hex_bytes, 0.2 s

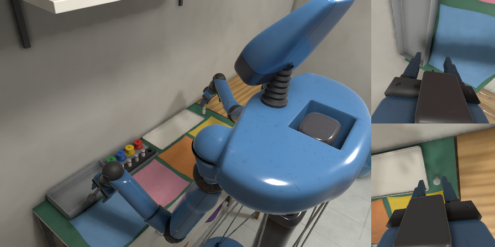R 192 1018 1583, -29 93 23, 61 0 79, 44. L -285 979 791, -35 89 28, 70 45 -55, 60. Base. Camera 1113, 4 60 80, 100 -7 0

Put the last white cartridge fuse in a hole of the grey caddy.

7D984F8A18008008008778008008008008008005C6800800800
